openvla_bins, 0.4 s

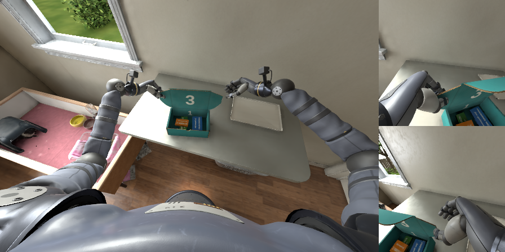R 190 -165 622, -74 32 59, 8 -83 55, 33, tips 15 23 124, 21 71 125, 4 71 125, -13 72 121, -27 73 110. L -137 -166 670, 74 42 53, -8 83 -55, 0, tips 16 -36 125, 21 -49 125, 4 -50 124, -12 -49 122, -27 -48 110. Base. Head 5 56. Camera 1483, 0 -55 -83

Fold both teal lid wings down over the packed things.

102 140 148 128 128 128 51 128 134 128 128 121 128 128 121 128 128 121 127 128 122 128 128 128 128 128 128 128 0 128 128 128 128 128 128 128 128 128 128 128 128 128 128 128 128 128 128 128 128
